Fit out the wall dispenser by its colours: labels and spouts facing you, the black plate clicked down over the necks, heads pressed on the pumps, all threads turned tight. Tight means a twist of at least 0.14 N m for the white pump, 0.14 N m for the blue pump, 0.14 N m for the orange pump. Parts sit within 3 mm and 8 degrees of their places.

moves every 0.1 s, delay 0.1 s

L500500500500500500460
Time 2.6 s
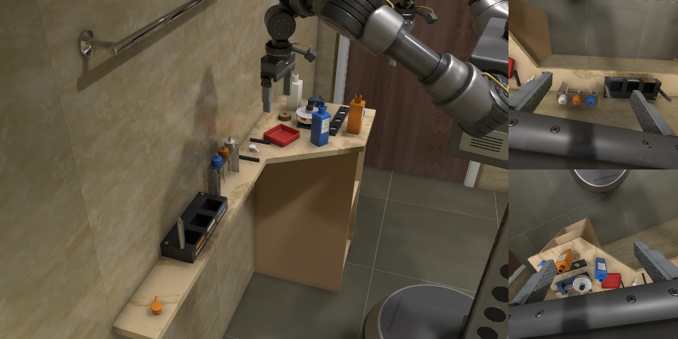C533 R610642619500600500452500412110e644567672 L514649556500600500452500412110e547571503

L504504509501503501460
L510510523502507503460
L517517538503513505460
L523522550505517507465
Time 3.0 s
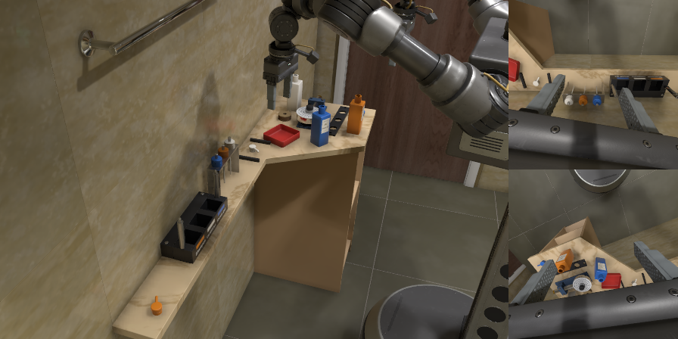C533 R610642619500600500452500412110e644567672 L517652562498600502446500416070e547572505

L526525557506519508500e499510527
L526525559507519507500e500510531
L526525558508519506500e501512533
L527525558508519506500
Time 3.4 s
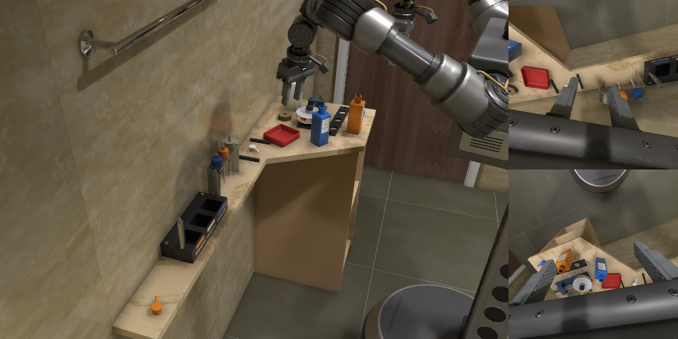C533 R610642619500600500452500412110e644567672 L527662584490599511426500432042e546576516

L528525559509519506500
L528525560509519505500
L527525559509519505500e504521535
L527525558509520504500e507521536
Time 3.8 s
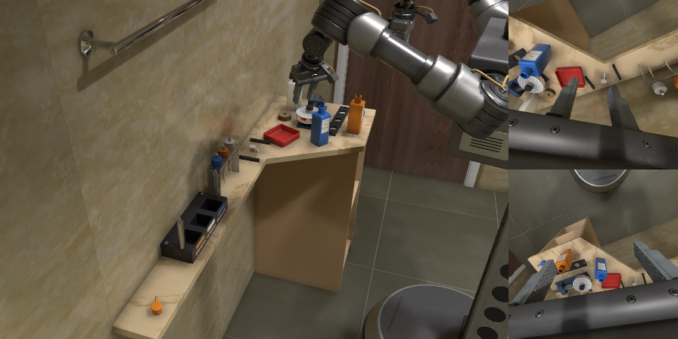C533 R610642619500600500452500412110e644567671 L538672608487596526411500454042e547583530

L527524558510520504500e507524534
L528525558510519503500e508528534
L529525559510519502500e510531534
L528525558510519501500e512533534
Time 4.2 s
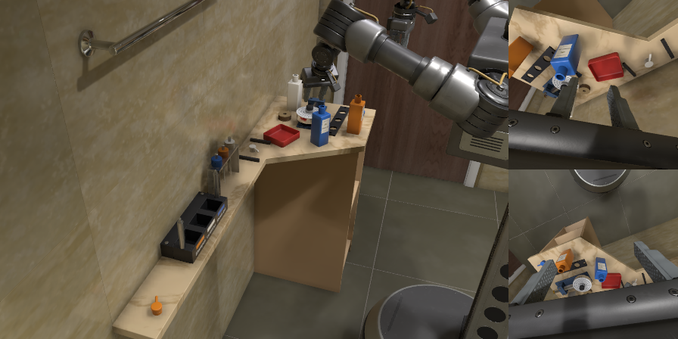C533 R610642619500600500452500412110e644566672 L549682632492591540402500480042e550593545

L525522553510517501500e513531531
L522518545508515501500
L514512529506510501500
L506505513
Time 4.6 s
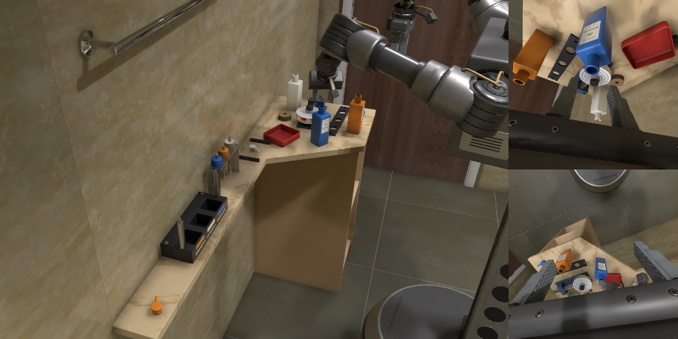C533 R610642619500600500452500412110e644566672 L559691652502586551400500503042e555605558

hold
hold
hold
L500509500500501500500
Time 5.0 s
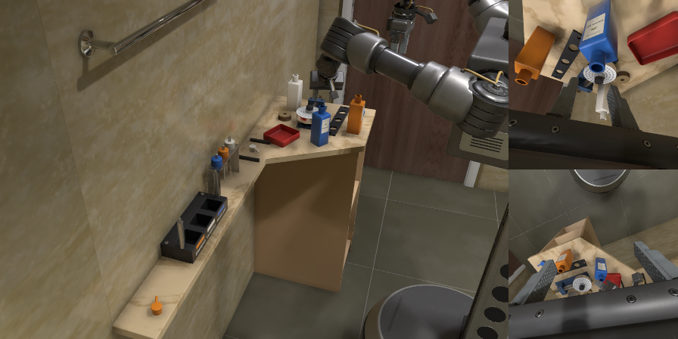C533 R610642619500600500452500412110e644567672 L560691654502585553400500505042e556607559

L500518500
L499525499500501500500
L499524499
L499521499
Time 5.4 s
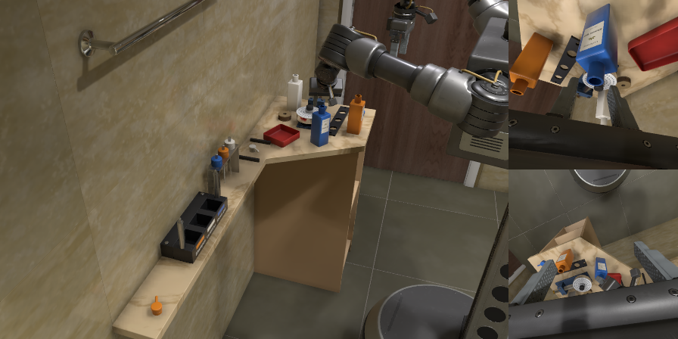C533 R610642619500600500452500412110e644567672 L560699654503585553400500506042e556612560

L500515499
L500508500
L501503500
hold
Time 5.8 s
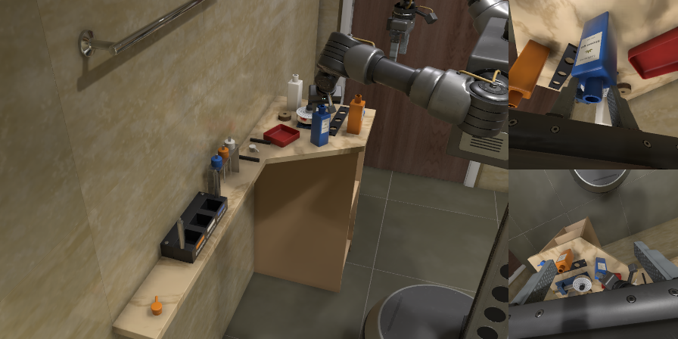C533 R610642619500600500452500412110e644567672 L560704654503585553400500506042e555617561

hold
hold
hold
L500499500500500500472
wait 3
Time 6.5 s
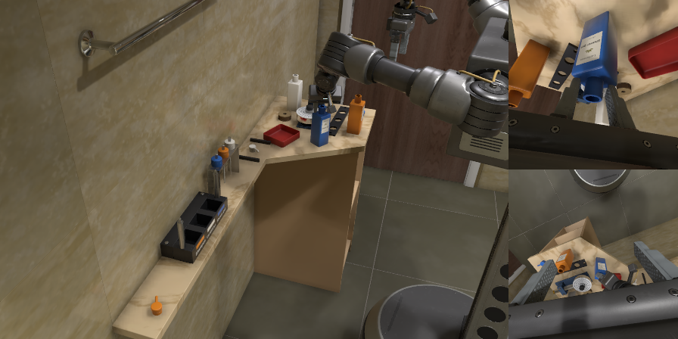C533 R610642619500600500452500412110e644567672 L560704654503585553400500506029e555617561

hold
hold
L500498500
L500484500e501486499
L500467500500499500500e501473496
